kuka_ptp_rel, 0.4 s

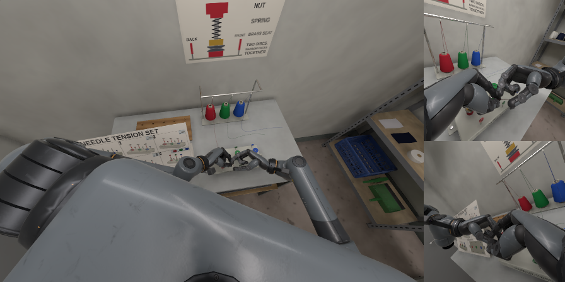R joints -3 32 -29 105 107 -62 -13, 328 6 156, -63 72 -28, 74 67 8, 4, tips 17 32 124, 25 62 125, 6 44 75, -13 40 66. L joints 3 60 -74 121 -48 -34 146, 337 28 132, 9 -71 -70, -99 -13 0, 0, tips 16 -42 123, 24 -51 125, 6 -44 69, -13 -41 61. Torso joints 857. Base. Head 22 62. Camera 110 24 742, 44 17 -88, 37 -93 0

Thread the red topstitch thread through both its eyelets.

R: PTP_REL {A1 -2.52, A2 3.89, A3 4.11, A4 2.14, A5 3.34, A6 -1.06, A7 5.56}
L: PTP_REL {A1 -0.15, A2 0.06, A3 0.01, A4 0.11, A5 -0.23, A6 -0.05, A7 0.06}
